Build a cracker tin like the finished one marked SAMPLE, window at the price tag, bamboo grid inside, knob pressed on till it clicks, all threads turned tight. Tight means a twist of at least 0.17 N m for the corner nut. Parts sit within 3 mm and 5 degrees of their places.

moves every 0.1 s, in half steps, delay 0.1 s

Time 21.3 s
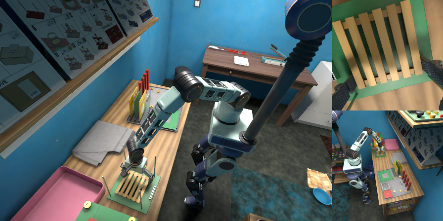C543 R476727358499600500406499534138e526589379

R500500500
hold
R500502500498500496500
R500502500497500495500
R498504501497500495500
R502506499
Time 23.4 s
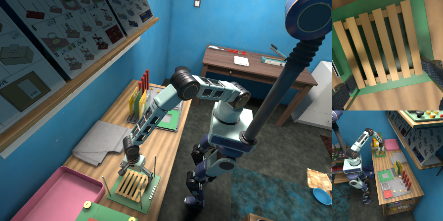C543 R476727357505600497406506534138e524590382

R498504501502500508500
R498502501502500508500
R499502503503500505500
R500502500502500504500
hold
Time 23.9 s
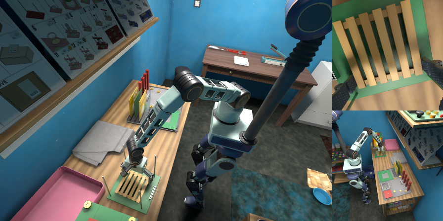C543 R476727358499600500406499534138e526589379

hold
R500500500488500504500
R498500501481500508500
R499500503496500502500
R500504500513500495500e506516474
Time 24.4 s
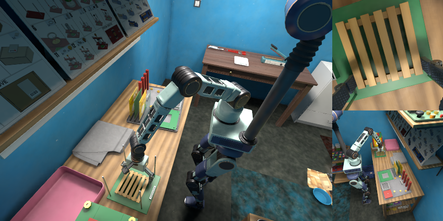C543 R476727358496600494406499534138e525587383

R502504495513500495500
hold
hold
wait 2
R500502500499500498500
R500504500
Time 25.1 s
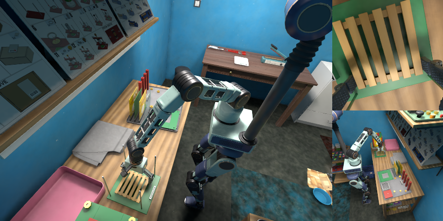C543 R476728358499600499406499534138e526589381

R500504500498500496500
R500506500499500494500
R504506498
R508506498
R508504498497500495500
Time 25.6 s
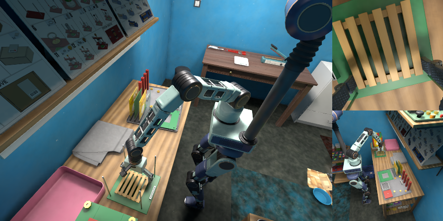C543 R476727358500600499406501534138e525589381

R506502499496500488500
R504498498495500487500
R502498499495500487500
R504498498495500487500
R502500499494500489500
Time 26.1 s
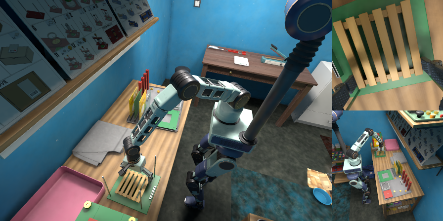C543 R476726358508600497406508534138e523591385

R504502498496500493500
hold
hold
R502506499500498500500
R502506499503498505500
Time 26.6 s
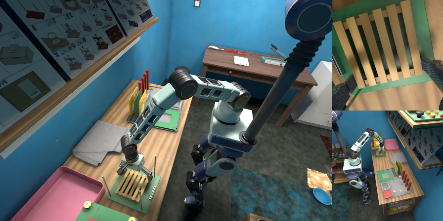C543 R476726358510599495407511534138e522591385

R499506498505498509500
R497504499503496510500
R498500501503498510500
R500500500504498507500
R499504498502498504500
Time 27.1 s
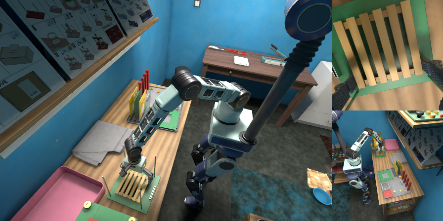C543 R476726357501600499405501533138e526589381

R498508501
R500508500499500498500
R500506500499500494500
R500508500498500492500
R502510499498500492500
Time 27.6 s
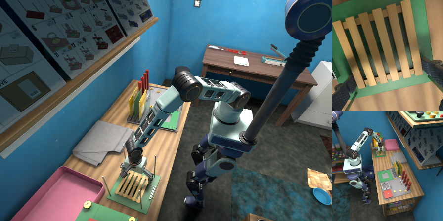C543 R476727358502600499405502532138e525590381

R504512500496500493500
R508514498
R510514497
R512514498
R512512498
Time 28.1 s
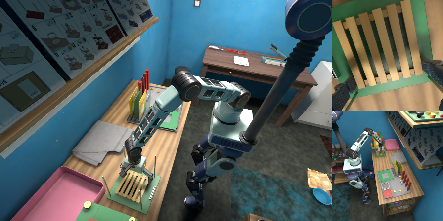C543 R476727357502600499405502532138e525590381

hold
hold
R512512498506498490500
R512512498513498486500
R512512496519498485500
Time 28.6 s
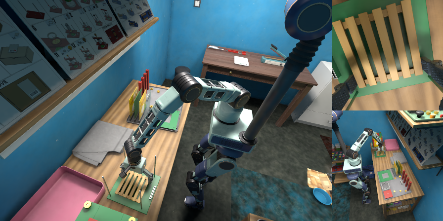C543 R476727357504600504405502532138e526592378

R512512496523498483500
R512512498526496481500
R511512499528496480500
R511512499528496480500
R511512499526496481500
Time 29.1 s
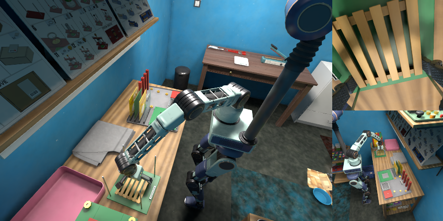C543 R476726357512594530406502533138e528606366

R509510500512496480500
R509506500499498478500
R509504500492498477500
R509506500492498477500
R509508500
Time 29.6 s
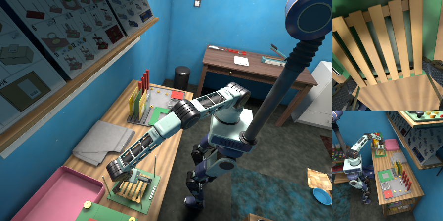C543 R476724357523591535406511532138e525614368

hold
hold
R504508500499500498500
R501504502502500508500
R497504504503500510500
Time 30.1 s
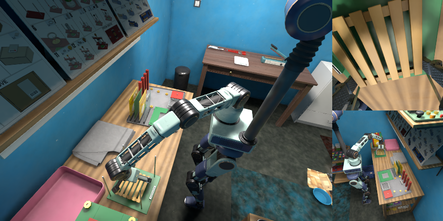C543 R476724357520592535406508532138e526612367

R496504505503500510500
R497506504503500505500
R500504500
R502506499499500498500
R506508499499502494500
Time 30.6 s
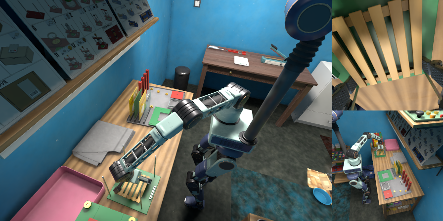C543 R475725358515592536405503532138e528611365

R510510497498500492500
R512514498498500492500
R516518496497500490500
R518520495496500488500
hold
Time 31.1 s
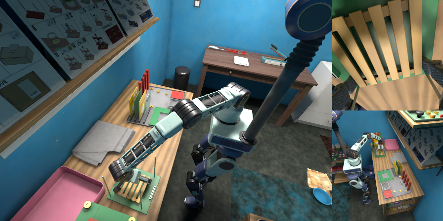C543 R475725357517592535406504533138e527611366

hold
R519522497
R519522497499498489500
R519524497500498491500
R519522497500500491500
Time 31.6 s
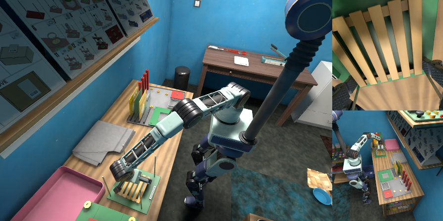C543 R476726357514592536406502533138e528610365

R519522497
R519520497
hold
hold
R519518497498498483500
R519514497496498480500
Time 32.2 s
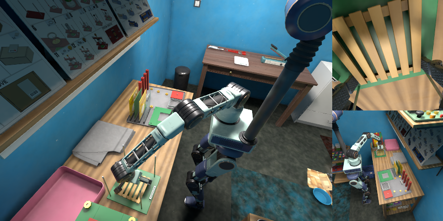C543 R476726357514592536406501533138e528611365

R517512498492498477500
R515512499492498477500
R514512497495498478500
R514514497495500478500
R514514497
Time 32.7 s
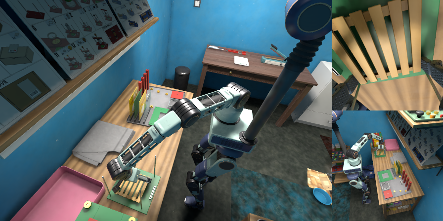C543 R476724357522592534406510533138e525613368

R515518499496498484500
hold
hold
R508510498500500496500
R503504501502500504500
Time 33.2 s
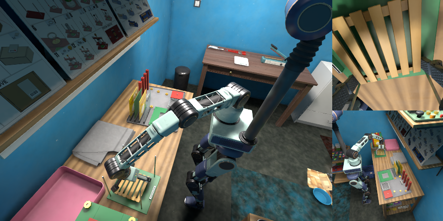C543 R476724357523592533406512533138e525613368

R500502504501498506500
R501502506501498506500
R500506504504500507500
R500510500504500507500
R504510498
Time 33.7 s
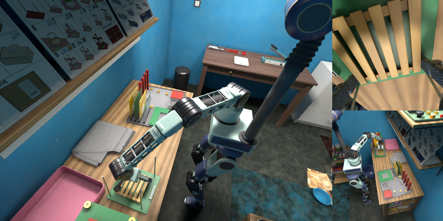C543 R476725358516592536406503533138e528610365

R508510498
R510512497498500496500
R512514496499500494500
hold
R512514496499502494500
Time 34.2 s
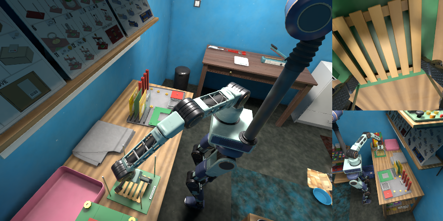C543 R476726358514592536405501533138e529609365

hold
R512512496
hold
hold
R512510496497500490500
R512510496496500488500
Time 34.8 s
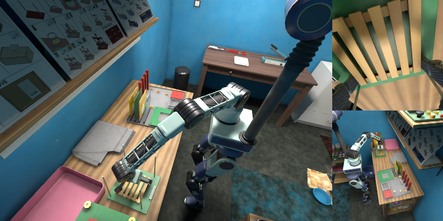C543 R476726357514592536406501534138e529609365

R510508497496500488500
R510508497497500486500
R508506498496500484500
R508506498496500484500
R506506499495500482500
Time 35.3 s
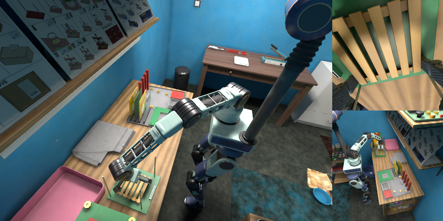C543 R476725357519592534406507534138e527611367

R506506499493500483500
hold
hold
hold
R511514499
R514516497
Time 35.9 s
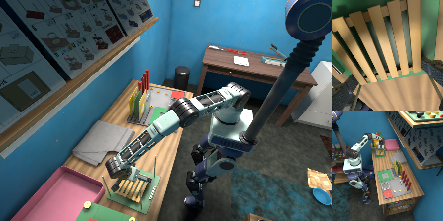C543 R476724357523592532407511535138e525612368

R516518496499498489500
R519520497
hold
R519520497
R519520497498498488500
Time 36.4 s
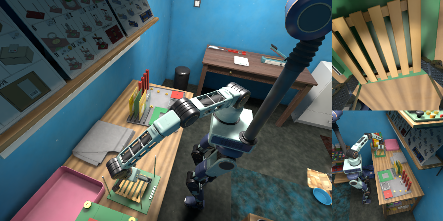C543 R476724357522592533407510534138e526612368

hold
hold
hold
hold
hold
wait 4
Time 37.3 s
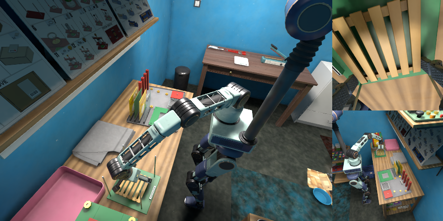C543 R476724357521592533406509534138e526612367

hold
hold
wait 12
R509510500499498494500
R500500500500500500500
R496498502
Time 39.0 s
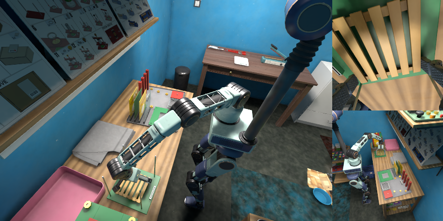C543 R477725357520592533406508534138e527610367

R493496504
R496500502
R500502500
R505508497498500496500
R508510498496500493500
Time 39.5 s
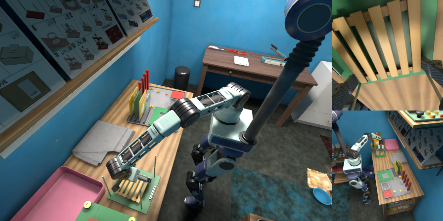C543 R476724357521592533406509534138e526612368

R512514496497500490500
R515520494498498488500
R518522495
hold
hold
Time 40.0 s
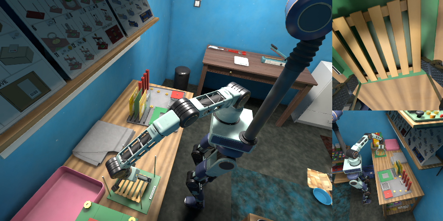C543 R476724357522592532407510534138e525612368

hold
hold
hold
hold
hold
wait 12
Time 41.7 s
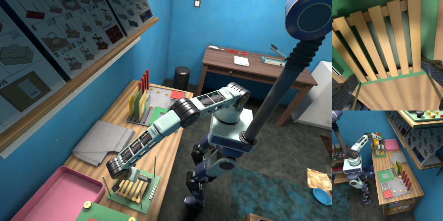C543 R476724357521592533407509534138e526612368

hold
hold
hold
hold
hold
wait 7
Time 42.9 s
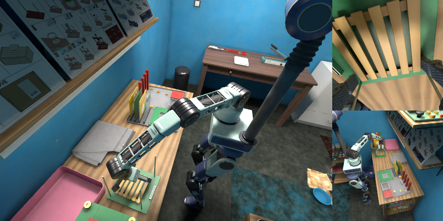C543 R476724357521592533407509534138e526612368

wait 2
R512514496497498490500
R506506499498500492500
R500500500499500494500
R496492502498498496500
R497476504500498500500
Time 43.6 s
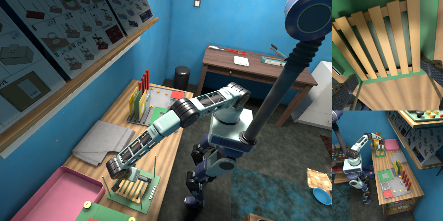C543 R476724357522592532407510534138e526611368

R505456504500498500500
R530428504497492499500e524410510
R556402511493484499500
R570390517493478499500
R568396525492476498500
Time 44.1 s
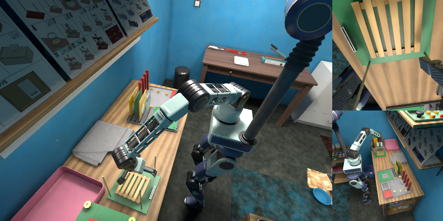C543 R486703360518594530403510524138e535584371

R558404539491468496500
R546412559488460495460
R530422581485450497460
R519434599485444497460
R512442614486442499460
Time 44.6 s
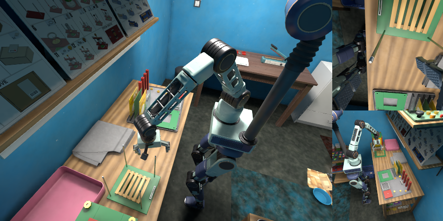C543 R497680378508597523403513481115e551555391

R504450621488446499460
R499458624493456499460
R494466628496466500460
R491476630498480501471
R489480631500490500500
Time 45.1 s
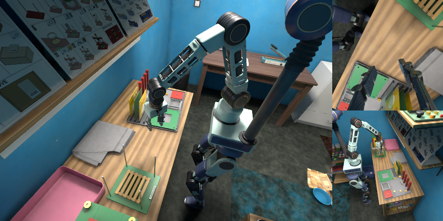C543 R497670412500599516416509446043e563544412

R487482632500494500500
R485484633
R485486633502498499500
R485486633
R487486632503498501500
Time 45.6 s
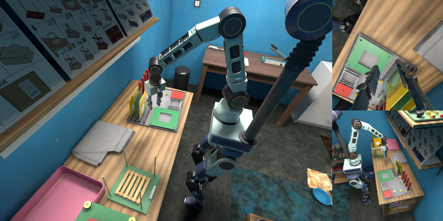C543 R494665448500599516418509443043e562543422

R488486634501496502500
R486488630501496502500
R484492631501494502500
R482504626501486502500
R479516625499478503500
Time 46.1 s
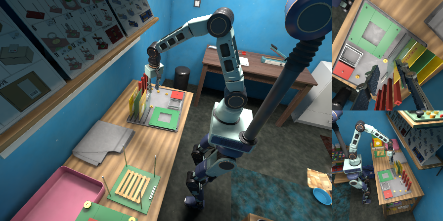C543 R491663484498599515422508438043e555548435

R476532620497470504500
R473544614496462505500
R470558609497454506500
R467568604498448508500
R467570599499448510500
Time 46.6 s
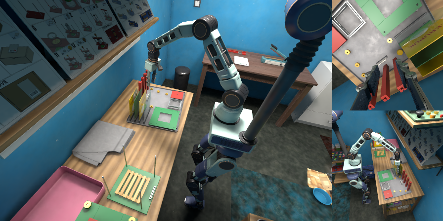C543 R484676515491599508451503413043e547563460

R470566591499452512500
R478548564500464509500
R487528539501478506500
R491512516502488504500
hold
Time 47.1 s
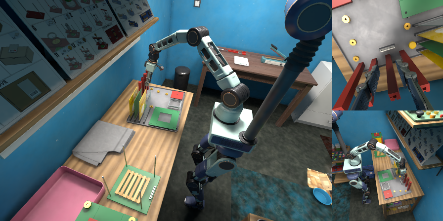C543 R479687531484599503478500402043e546577476

R499500498501500502500
hold
R500502500
R493508499
R485518501
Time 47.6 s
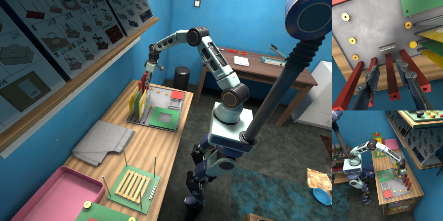C543 R478688531483598504478500402043e546577476

R473534505
R465544507502502499500
R463548507
R467542506503502501500
R478530505
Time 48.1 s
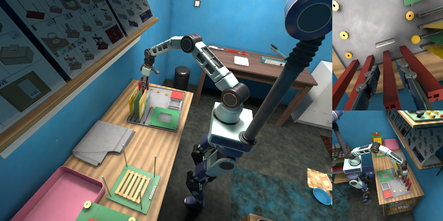C543 R470699533484599505477501403043e539589478

R486518503
R494508501
hold
R500500500
R500500500500500500466
hold
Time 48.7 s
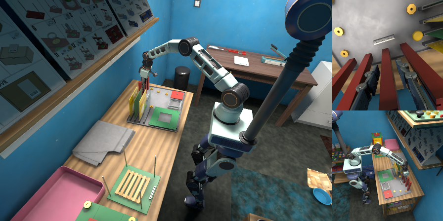C543 R468701533484599505477501403043e537591479

hold
hold
hold
hold
hold
hold
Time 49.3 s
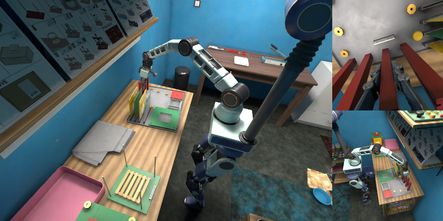C543 R468701533484599505477501403022e537591479

hold
hold
R500492500
R500482500
R498464501
R498452501
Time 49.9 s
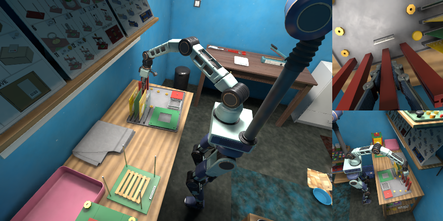C543 R468699533484599505477501403021e538589478

R500450500
R500456500
R500470500
R504482498
R520490487500502500500
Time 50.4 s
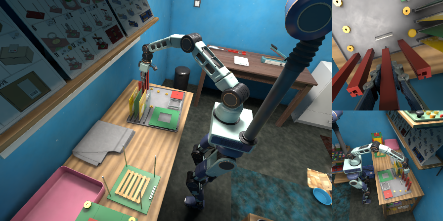C543 R468688533484599505477501403021e540584476

R544494472
R575492450500502500500
R598492433497502499500
R599488419497502499500
R587486408499502498500
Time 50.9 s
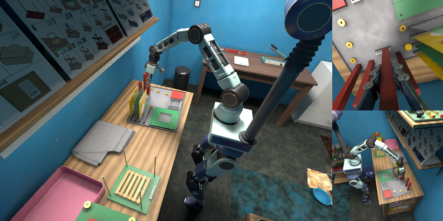C543 R486686521483598506474501403021e552564468

R563484393498502496500
R542480384
R523476374
R510472367
R503470362
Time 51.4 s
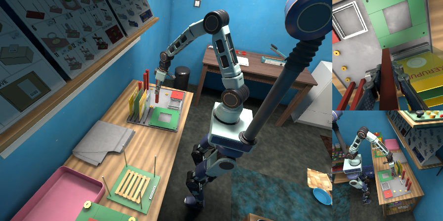C543 R498681490483598506473501404021e561549449

R502472365
R504472364
R501470363
R501470363
R499472364
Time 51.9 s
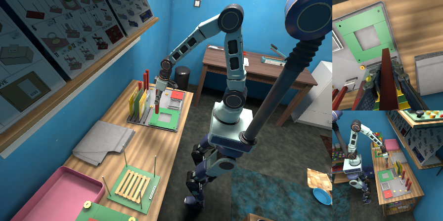C543 R499673453483598506473501404021e570541429

R498472365497502499500
R494470362
R490470364
R487472366
R486472364497502499500
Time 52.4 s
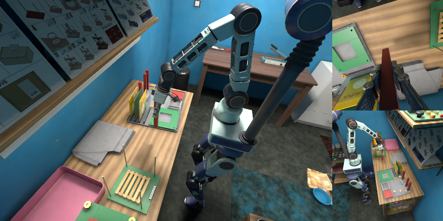C543 R497665417483598506472501404021e575539419

R486470364
R484470365
R485472367498502501500
R484472365
R484470365
